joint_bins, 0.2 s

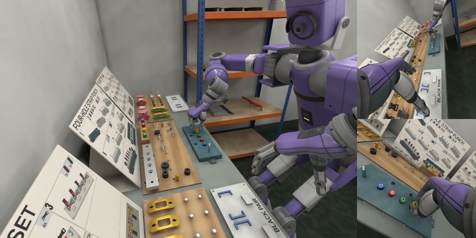R joints 118 63 -104 135 -140 71 -98, 459 -179 38, 0 0 -100, 100 2 0, 5, tips 15 33 124, 16 60 126, 7 45 63, -10 42 56. L joints 14 86 34 117 111 -73 -28, 411 315 186, 0 -1 -100, -59 81 -1, 96, tips 15 12 123, 21 -106 124, 4 -106 125, -13 -107 122. Torso joints 352. Base. Camera 696 554 478, -18 -88 -45, -98 21 -3

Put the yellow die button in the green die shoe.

127 128 128 128 126 127 128 0 128 128 128 128 128 128 128 128 128 128 128 128 128 128 128 128 128 128 128 255 128 128 128 128 128 128 128 128 128 128 128 128 128 128 128 128
